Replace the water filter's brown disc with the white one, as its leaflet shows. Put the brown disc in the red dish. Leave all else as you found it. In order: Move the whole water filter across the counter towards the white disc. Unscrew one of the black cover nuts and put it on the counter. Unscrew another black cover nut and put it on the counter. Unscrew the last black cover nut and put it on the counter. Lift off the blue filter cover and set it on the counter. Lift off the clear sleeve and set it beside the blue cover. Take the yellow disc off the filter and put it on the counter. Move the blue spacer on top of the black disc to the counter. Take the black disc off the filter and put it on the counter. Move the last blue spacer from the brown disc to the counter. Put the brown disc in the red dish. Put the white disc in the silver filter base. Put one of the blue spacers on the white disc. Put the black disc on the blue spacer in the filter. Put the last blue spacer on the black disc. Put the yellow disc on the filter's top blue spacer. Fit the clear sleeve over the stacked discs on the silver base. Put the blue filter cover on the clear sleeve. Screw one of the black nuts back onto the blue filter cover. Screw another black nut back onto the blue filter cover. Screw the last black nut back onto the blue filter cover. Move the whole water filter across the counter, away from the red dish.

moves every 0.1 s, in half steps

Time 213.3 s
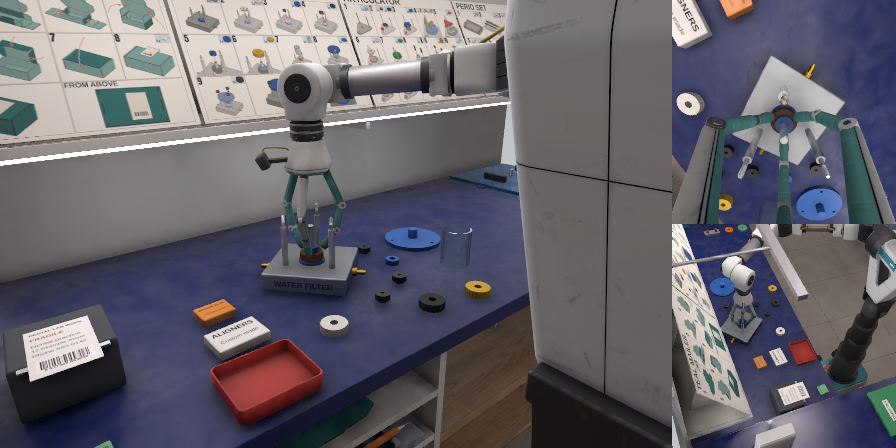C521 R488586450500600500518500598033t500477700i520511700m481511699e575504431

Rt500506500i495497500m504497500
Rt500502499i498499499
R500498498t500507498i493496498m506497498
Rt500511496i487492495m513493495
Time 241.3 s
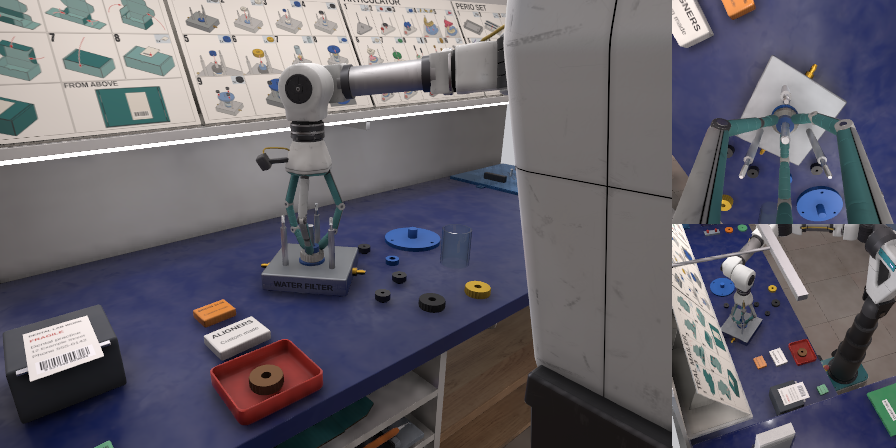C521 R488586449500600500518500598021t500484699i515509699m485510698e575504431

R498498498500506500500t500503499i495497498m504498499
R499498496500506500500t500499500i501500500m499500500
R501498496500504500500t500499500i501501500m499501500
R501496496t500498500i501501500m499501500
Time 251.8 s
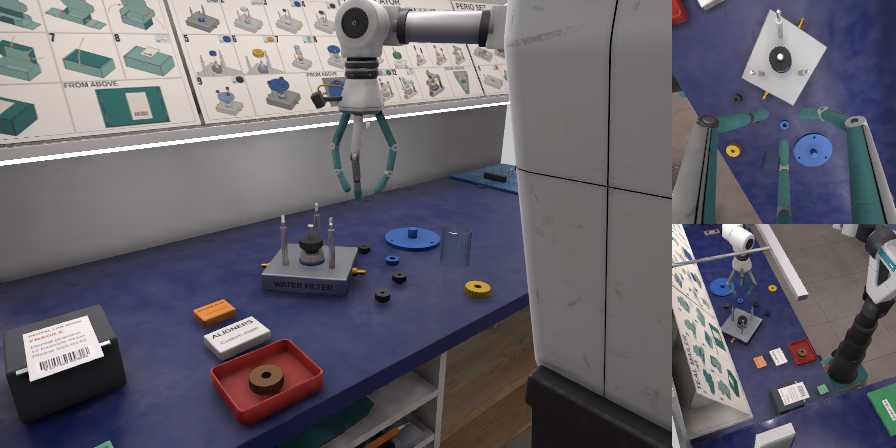C521 R515562460500600500520500598054t500466700i529516699m471517700e597492432

R612582541
R576616526500498498500
R544630514500498498500e524540490
R518616503500496500500
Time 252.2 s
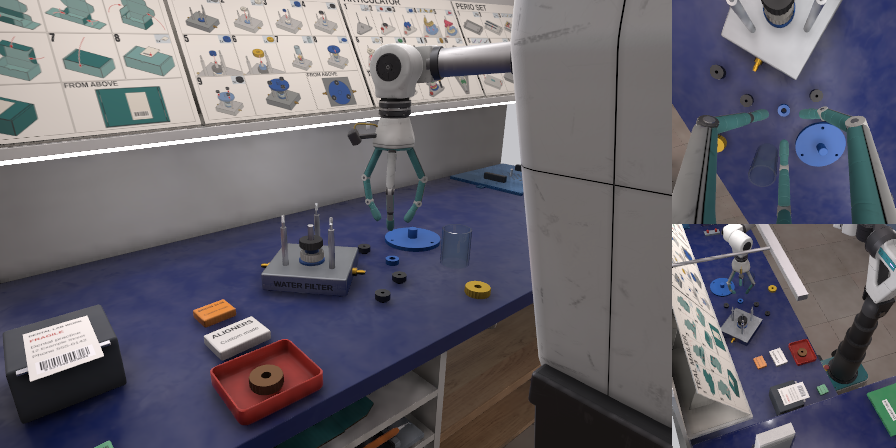C521 R528582465500600500519500598054t500466700i529516699m471517700e609498429

R504586499
R500548498
R499522496
hold
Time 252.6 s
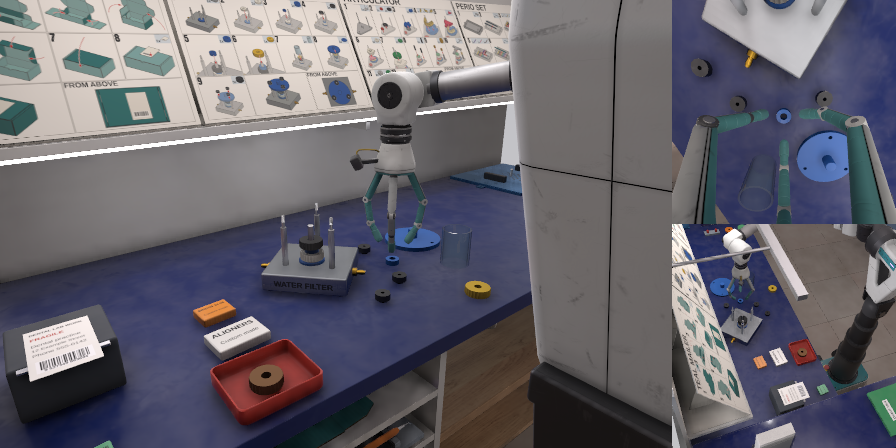C521 R528591466500600500518500598054t500466700i529516699m471517700e608502429

hold
hold
hold
R500518498t500505500i496498500m505497500
R500538498
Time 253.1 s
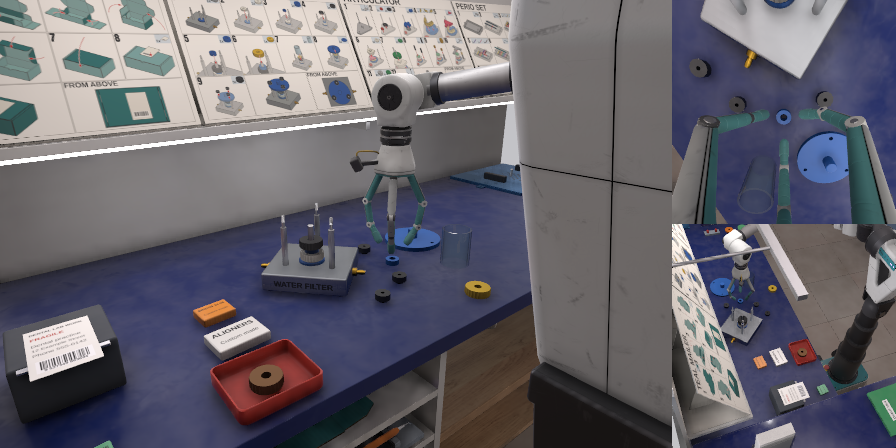C521 R528593465500600500518500598049t500469700i527515699m474516700e608502429

R501552496t500505500i496498500
R501546496t500504499i496498499m504497499
R499530496t500508498i491495498m510494497
Rt500500501i499500500m500500499
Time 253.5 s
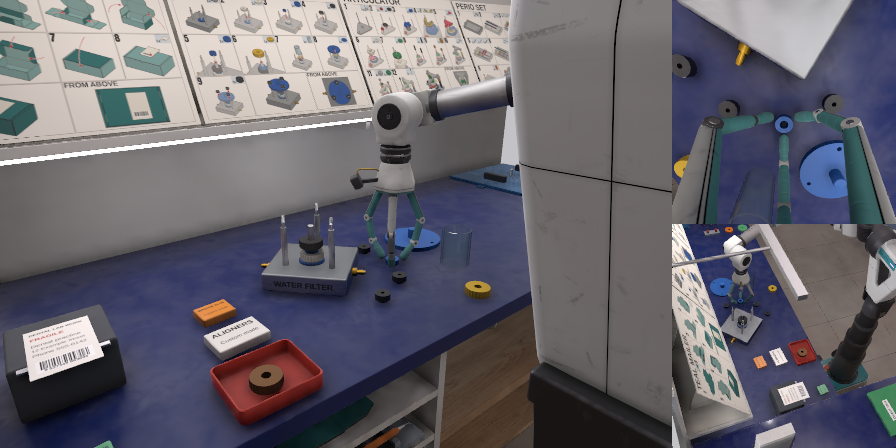C521 R528600465500600500518500598032t500477698i520511698m482511698e607505428

Rt500498501i502501501m497502501
Rt500496501
hold
Rt500504500i498499500m502499500
Rt500505500i493496500m504497500
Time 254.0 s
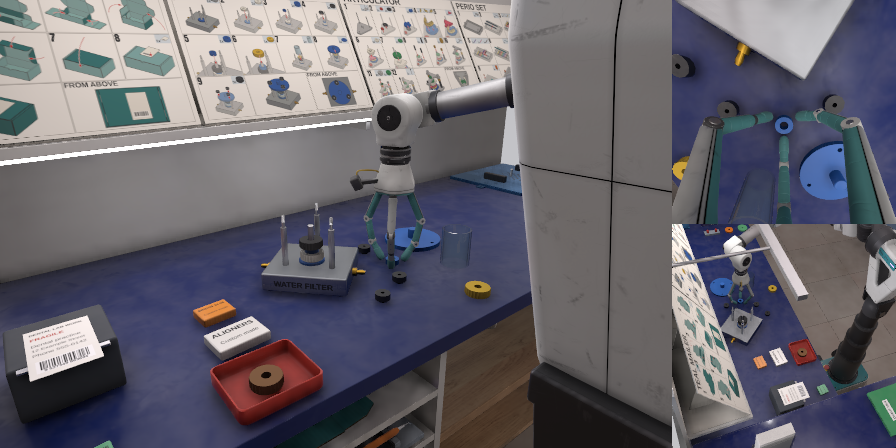C521 R528601465500600500518500598038t500475700i522513699m478513700e607506428

Rt500505500i492495500m504497500
Rt500505500i496498500m504498500
Rt500505500i497498500m504498500
Rt500501500i500500501m501500500
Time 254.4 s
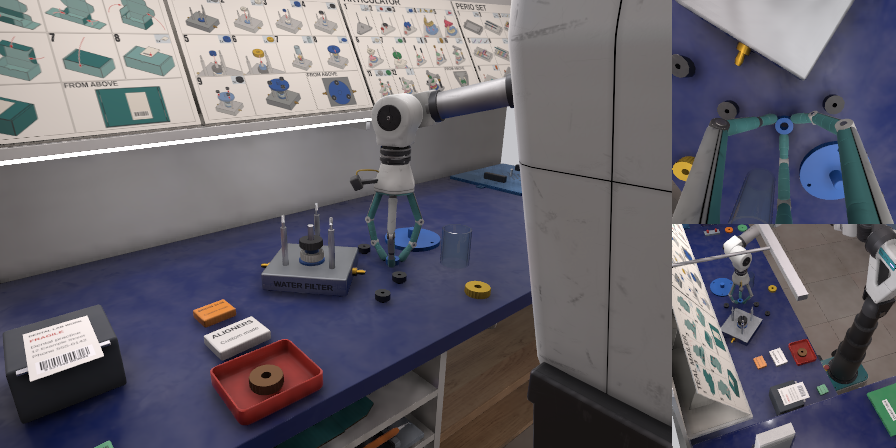C521 R528601465500600500518500598025t500481700i516509699m482510700e607506428

Rt500505498i493496498m507496498
Rt500510496i487492495m513493495
R500494498t500514495i482490492m518490493
R500476498t500512496i483491493
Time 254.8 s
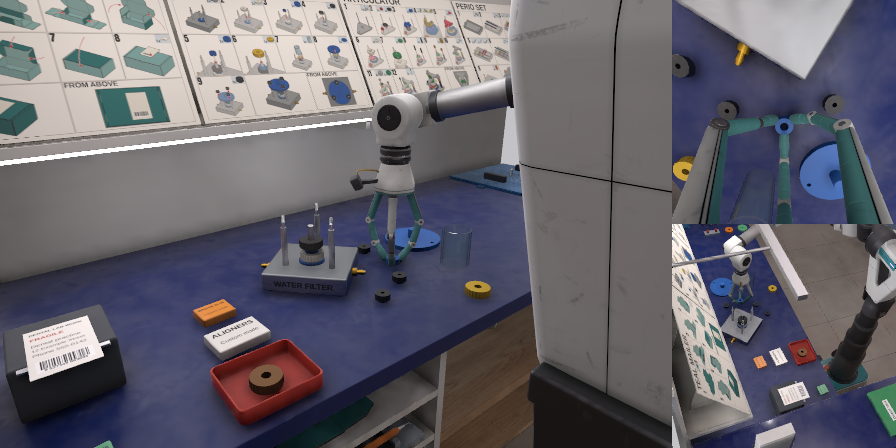C521 R528600466500600500518500598021t500484698i514507698m484510699e607506428

R500452498
R499418496i483492494m517490494
R499390496
R493366495
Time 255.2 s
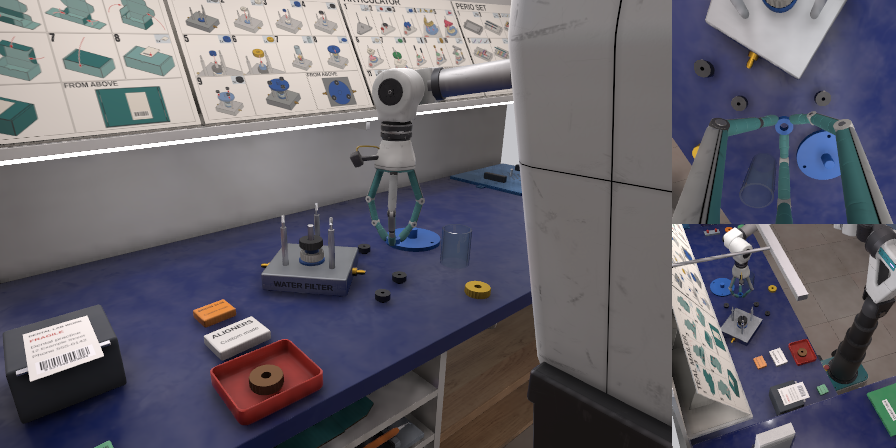C521 R528586466499600500518500598021t500484698i514508698m484510699e609501429

R485358491
R459360480
R429374468
R394406456e415464519
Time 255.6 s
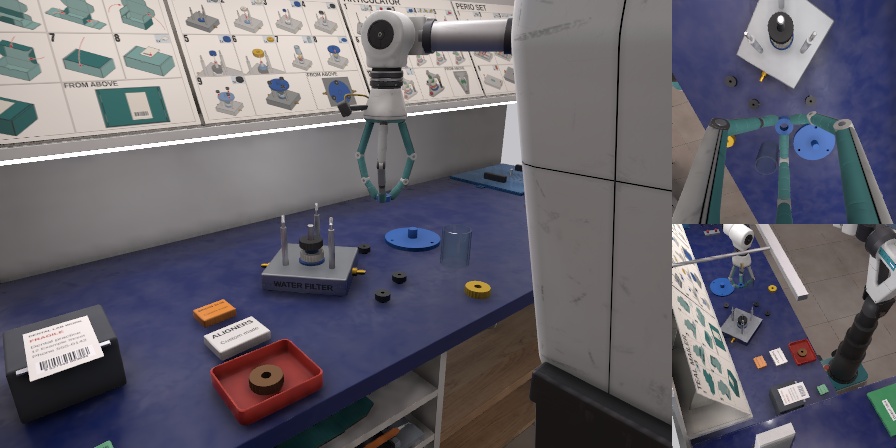C521 R521563463499600500518500598021t500484698i514508698m484510699e606494430

R370442445
R357474439
R358494441
R381522450t500511497i483493494m517489493
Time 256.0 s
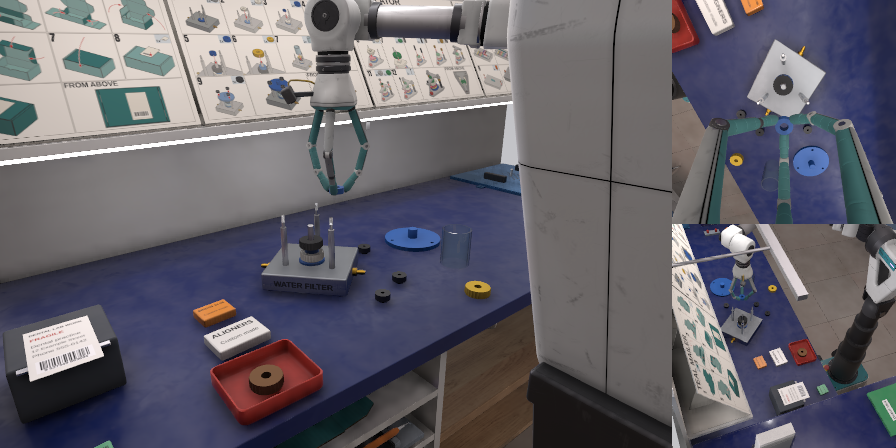C521 R500559454500600500518500598021t500484698i514508698m484510699e586491433

R412546461
R449562476
R478560488
R497542495
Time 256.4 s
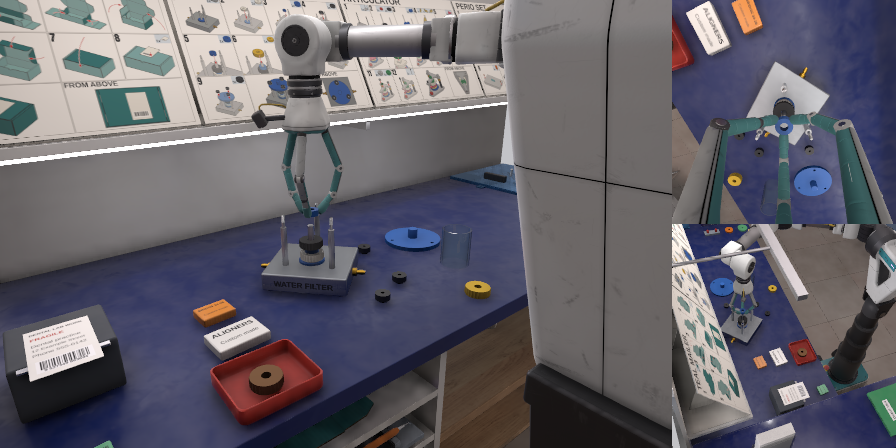C521 R488569449500600500518500598021t500484698i514508698m484509699e575495432

R502522498
hold
hold
hold
R497500495
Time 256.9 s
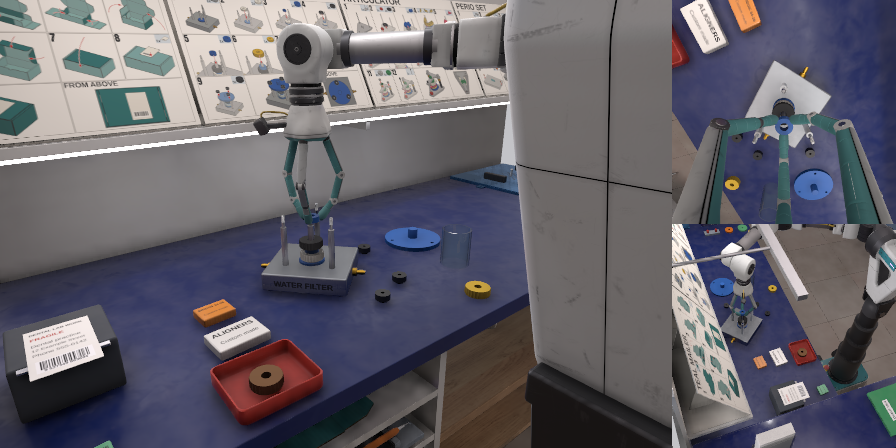C521 R488571450500600500518500598021t500484698i514508698m484509699e576496432

R495502493
R495510493
R497518495
R498530498
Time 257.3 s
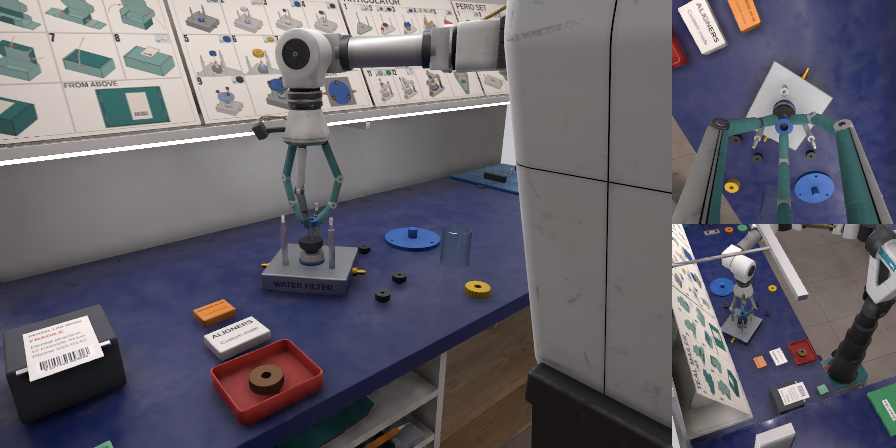C521 R487573449500600500518500598021t500484698i514508698m484509699e575497432

R498536498
R499534496
R499526496
R500514498
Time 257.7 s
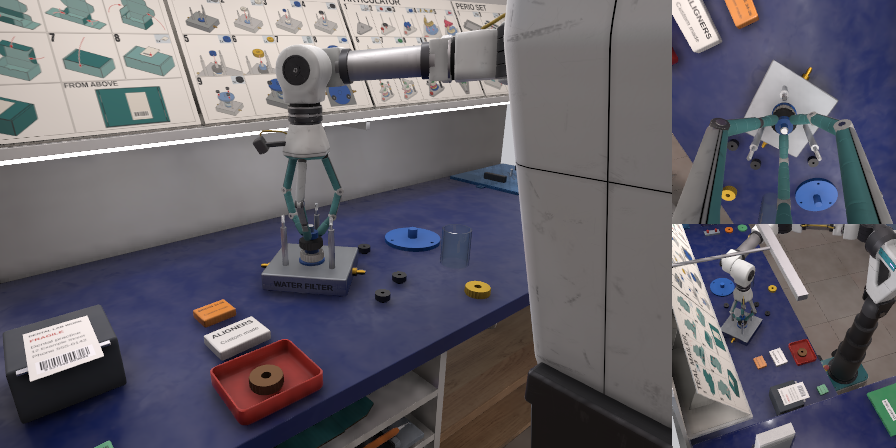C521 R487579449500600500518500598021t500484698i514508698m484509699e575500432

R500506498i483493495m518490493
hold
hold
hold
R499498496500504500500t500505498i491496497m509495497
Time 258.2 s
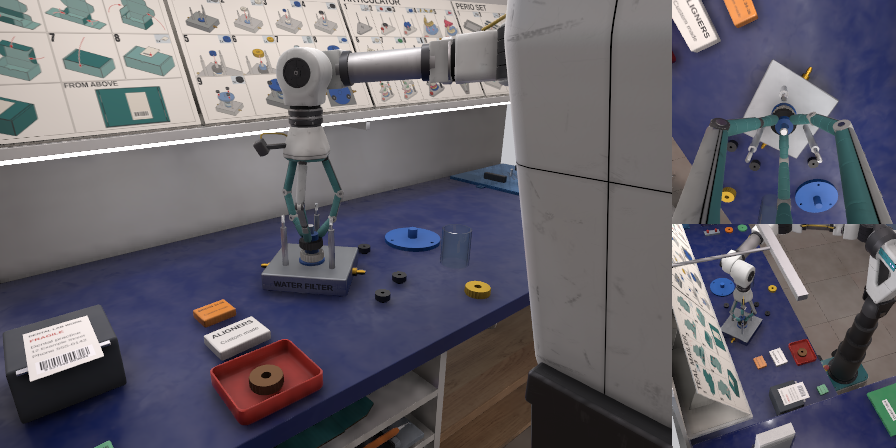C521 R487580449500600500518500598021t500484698i514508699m484509699e575500431

R499498496500506500500t500499500i499500500m500499500
R499498496500506500500i501500500m499500500
R501496496t500499500i501501500m499501500
R500494498t500498500i502501500m499501500
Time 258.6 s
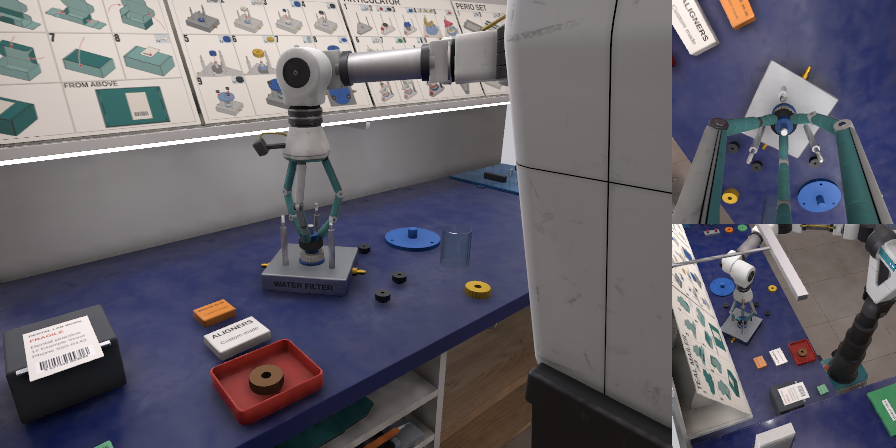C521 R487580449500600500521500598024t500482698i515509699m482510699e575500431

R500488498t500497500i502502500m498501500
R500470498t500491500i509505500m493504500
R501448496t500487501i512507500m490506500
R501416496
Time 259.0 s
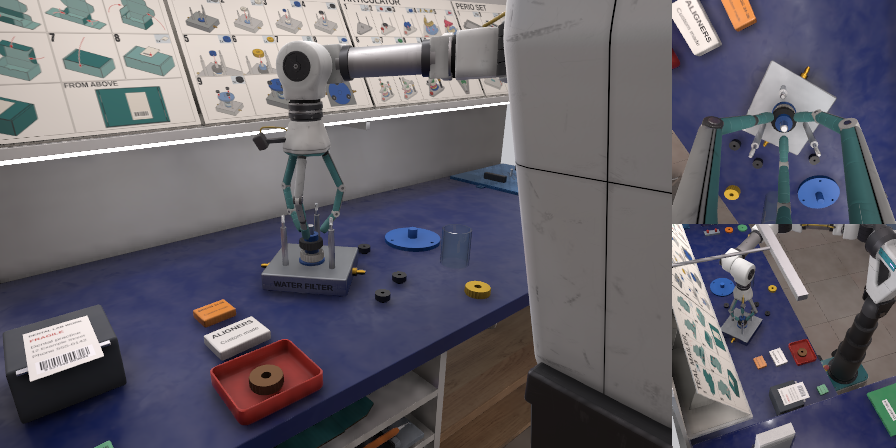C521 R487576449500600500521500598042t500473699i523514699m475514699e575499432

R507398495i506503500
R535410488t500498500i502501500
R568438482500500498500
R611470474
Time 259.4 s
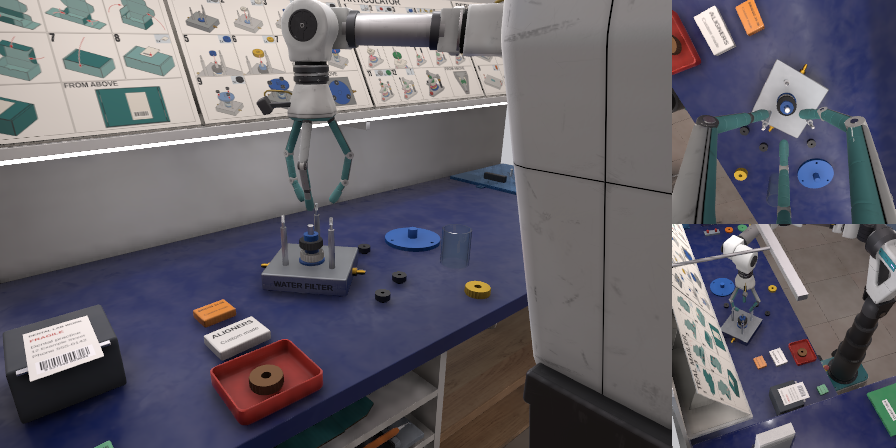C521 R492562448500600500521500598054t500467699i529517699m471517699e581492433

R640486467
R658496462
R664496461498498500500
R662498461
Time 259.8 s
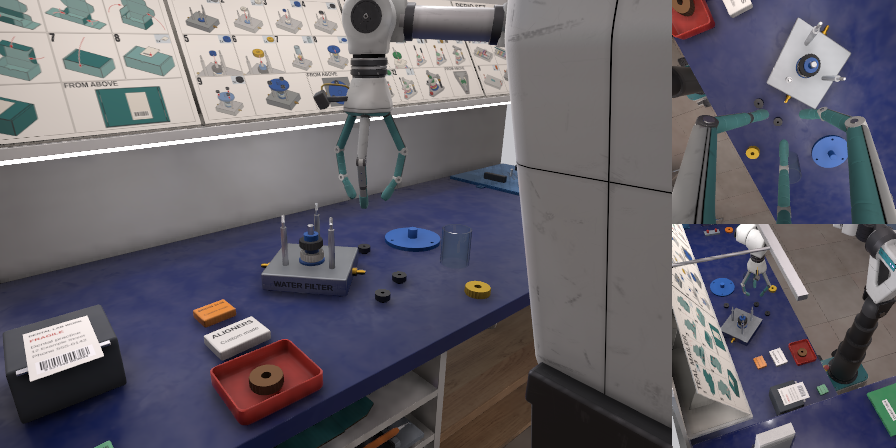C521 R517560443499600501521500598054t500467699i529517699m471517699e606492430

R662498461
R660504460498498498500
R656514462
R643546465
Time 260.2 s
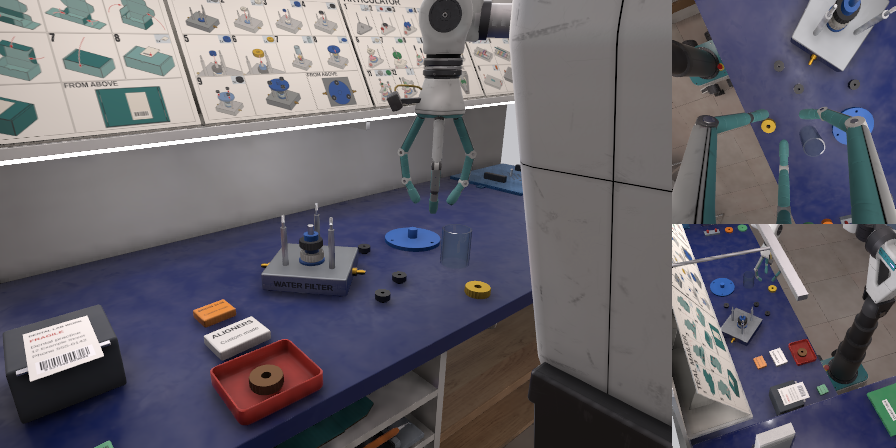C521 R545561436499600500519500598054t500467699i529517699m471517699e633491419

R622580470500498498500
R586614477
R549630487
R520616491
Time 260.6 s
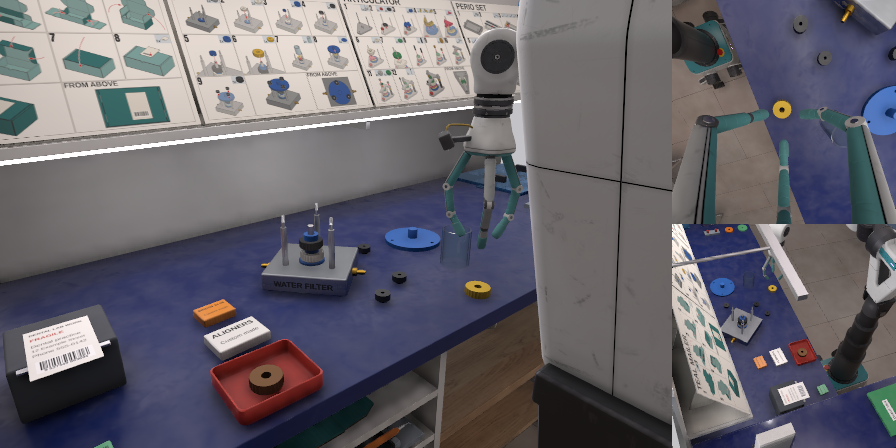C521 R563578432500600500519500598054t500467699i529517699m471517699e647493409

R505588497500498500500
R501550496
R501522496
R501506496500500500500
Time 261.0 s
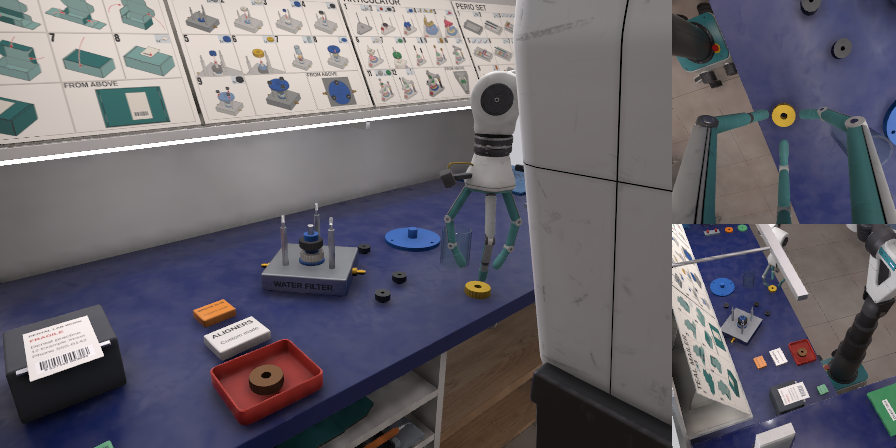C521 R564590432500600500518500598054t500467699i529517699m471517699e647495410

hold
R498498498
hold
hold
hold
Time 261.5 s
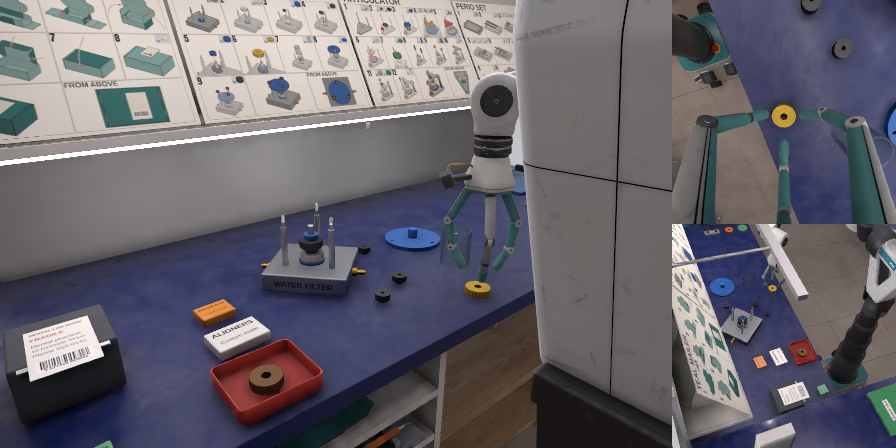C521 R564591432500600500518500598054t500467699i529517699m471517699e646495410

R498518498e500496502
R498538498
R498550498
R498548498
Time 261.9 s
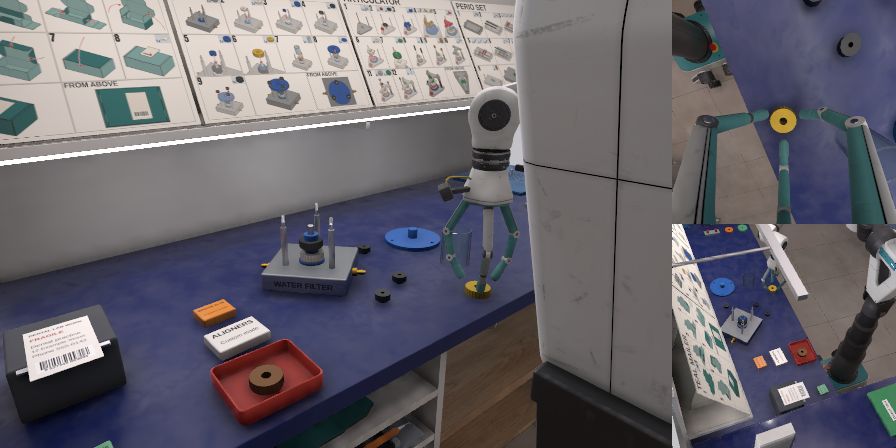C521 R563597433500600500518500598054t500467699i529517699m471517699e645495411

R499530496
hold
hold
hold
R500498498t500502500i498499500m502499500
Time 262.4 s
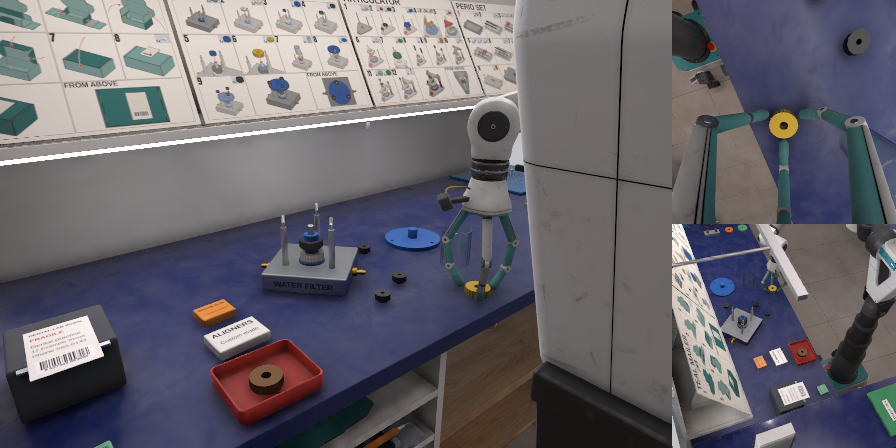C521 R563600432500600500518500598054t500467699i529517699m471517699e644497411

Rt500505500i496497500m504498500
hold
Rt500504500i496498500m504498500
Rt500504500i496498500m504498500
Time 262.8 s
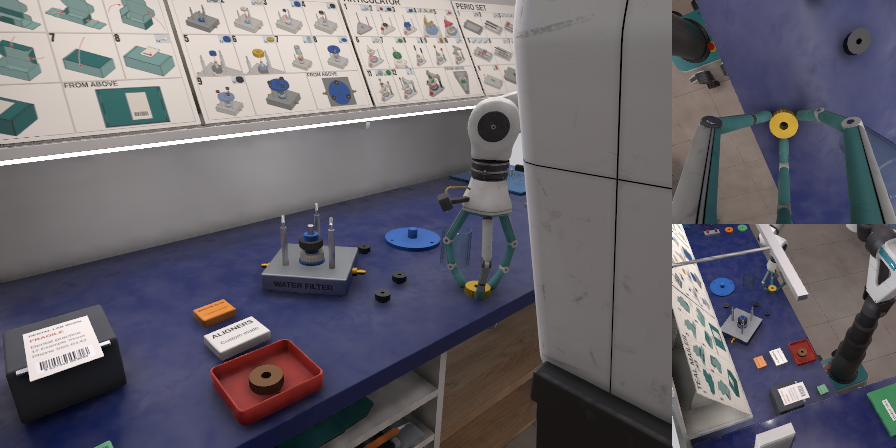C521 R563600432500600500518500598043t500472699i524514699m476514699e644497411

Rt500501500i498499500m502499500
Rt500506499i492495498m508495498
Rt500511497i485492496m514492496
R499494496t500514496i483490494m517490495
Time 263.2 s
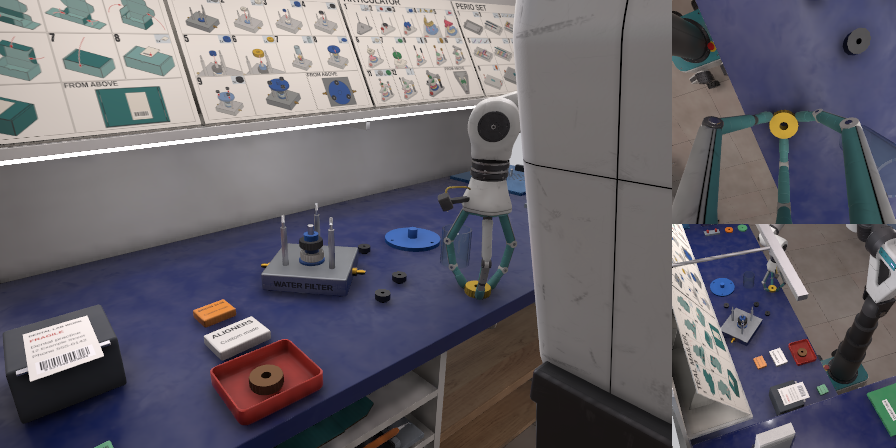C521 R563600432500600500518500598038t500474699i522513699m477513699e644497411

R499474496m516491495
R499450496t500512497
R500412498
R498384498m517491495
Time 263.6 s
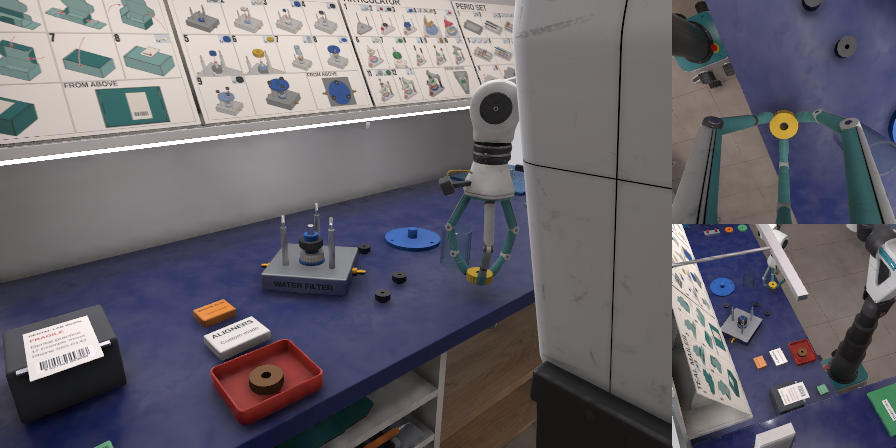C521 R563591432500600500518500598038t500475699i521513699m477513699e646495410

R492360499
R478352500
R446360508
R409378518e429490556
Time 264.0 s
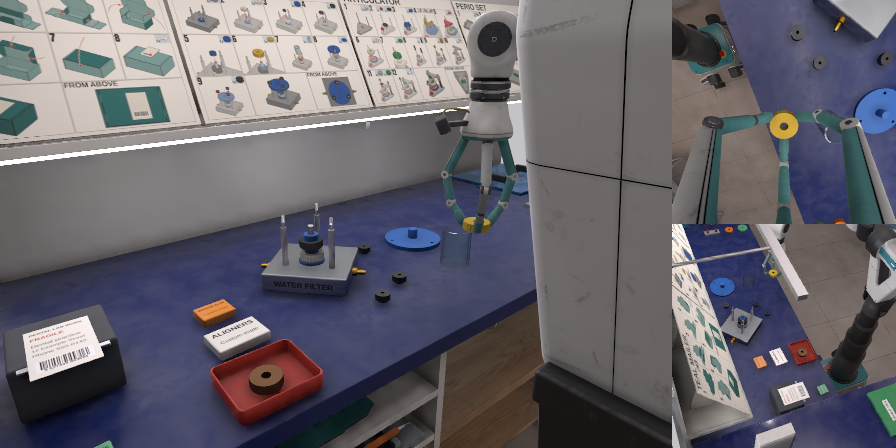C521 R558567433499600500518500598038t500475699i521513699m477513699e646491410

R373416525e392494576
R352450532e365496581
R340480531e354498575
R337492533e352502562
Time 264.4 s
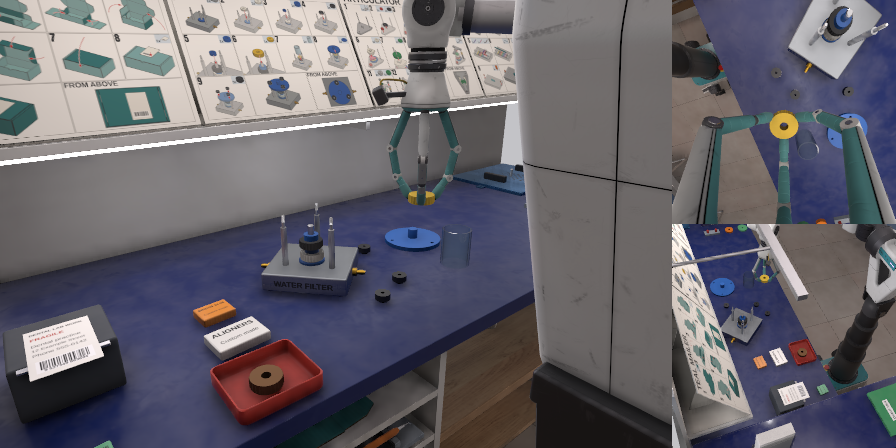C521 R533558439500600499518501598038t500475699i521513699m477513699e624490424

R335496533
R337496533
R338496531
R342502530
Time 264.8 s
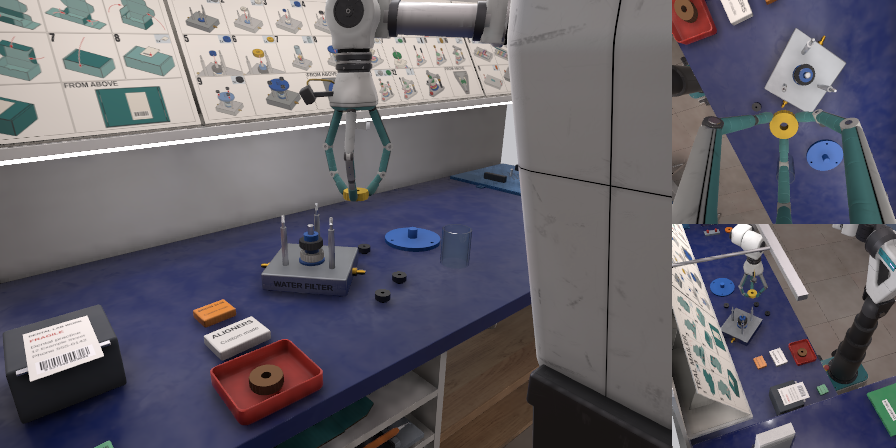C521 R505558446501600499518501598038t500475699i521513699m477513699e596491432

R365522526
R397546520
R441564511t500511497i485489495m517492495
R475564505
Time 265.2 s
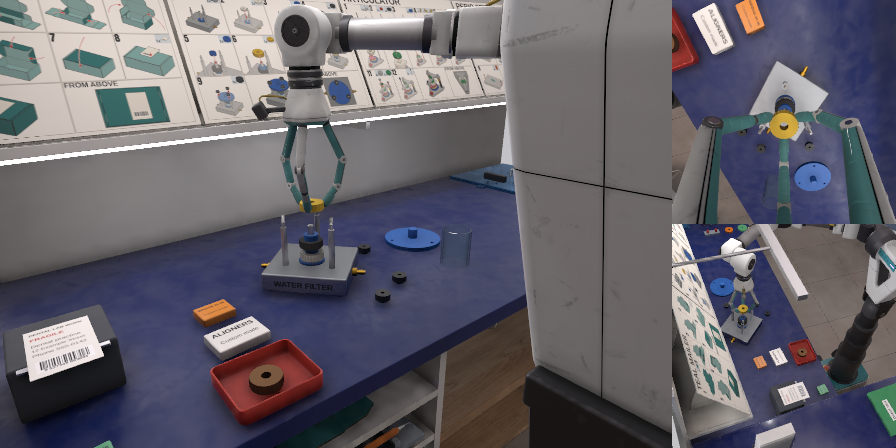C521 R488566449501600499518500598038t500475699i522513699m478513699e575493432

R496546499
R502522498
hold
hold
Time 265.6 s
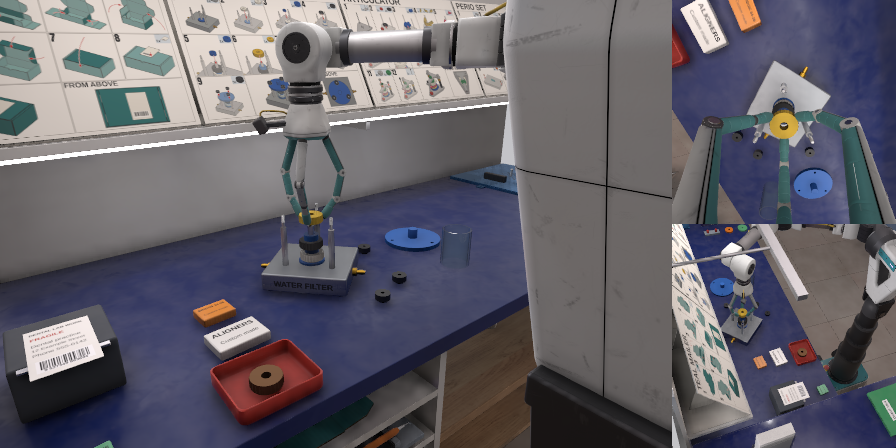C521 R488571450500600500518500598038t500475699i522512699m478513699e575496432

hold
R499506496
R499514496
R499522496
R499524496
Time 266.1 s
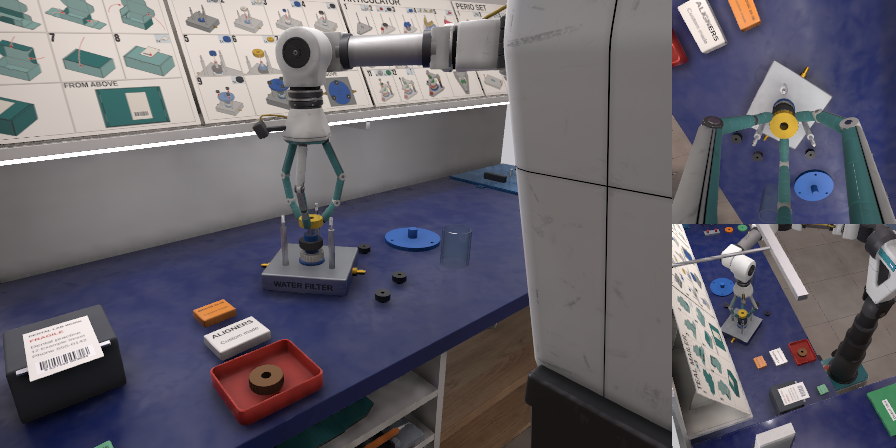C521 R488573450500600500518500598038t500475699i522512699m478513699e575497432

R500522498
R500518498
R500512498
hold
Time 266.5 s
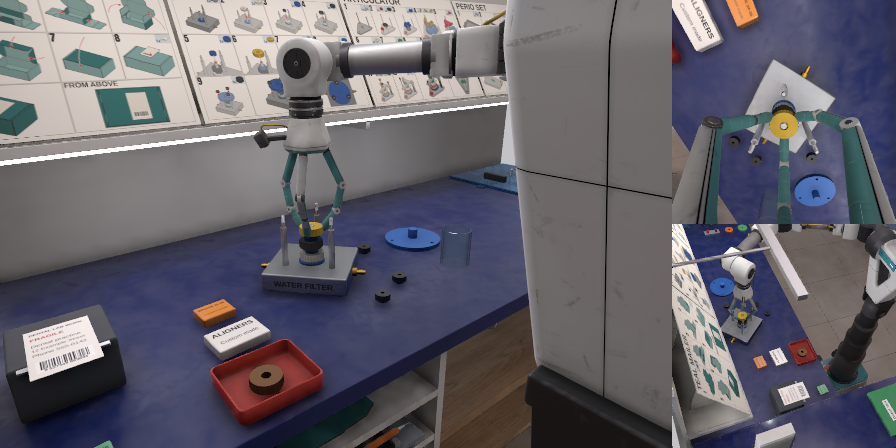C521 R488577450500600500518500598038t500475699i522512699m478513699e575499432

Ri484491495m516491495
hold
hold
R499498496500504500500t500506499i492495498m508495498
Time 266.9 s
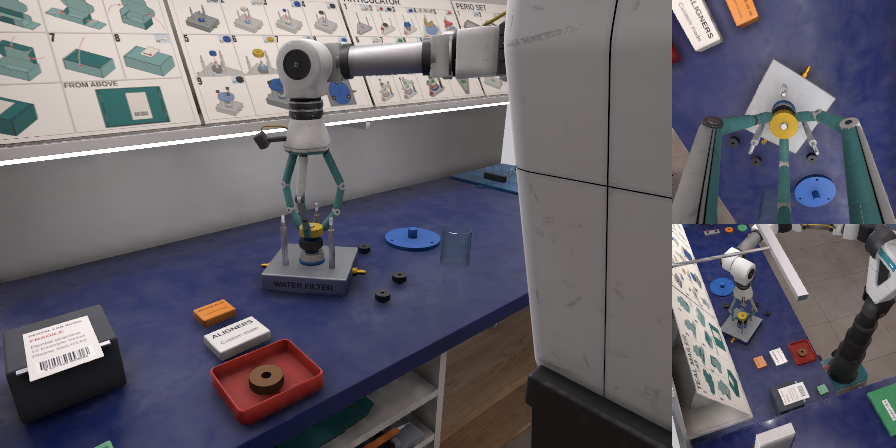C521 R488577450500600500518500598038t500475699i522513699m478513699e575499432

R499498496500506500500t500499500i500499500m501500500
R499498496500506500500i501500500m499501500
R500498498500504500500t500499500i501501500m499501500
R500496498t500498500i501501500m498501500
